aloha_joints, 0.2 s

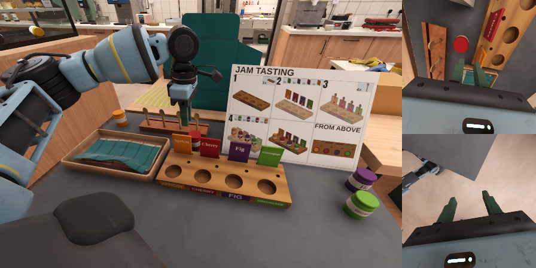R joints -9 104 68 133 113 -99 -9, 358 -330 164, 1 0 -100, 91 -41 1, 60. L joints 137 61 -88 99 98 -102 -23, 517 366 140, -1 0 -100, -88 -48 1, 22. Torso joints 286. Base. Head 40 38. Camera 217 56 419, 60 51 -62, 64 -77 0
[2.394, 1.069, -1.540, 1.724, 1.717, -1.782, -0.398, 0.20, -0.160, 1.819, 1.182, 2.319, 1.970, -1.724, -0.153, 0.55, 0.286, 0.000, 0.000, 0.000, 0.699, 0.663]

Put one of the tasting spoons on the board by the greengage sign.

[2.374, 1.015, -1.538, 1.589, 1.683, -1.779, -0.483, 0.20, -0.161, 1.819, 1.182, 2.318, 1.970, -1.724, -0.154, 0.55, 0.286, 0.000, 0.000, 0.000, 0.698, 0.663]
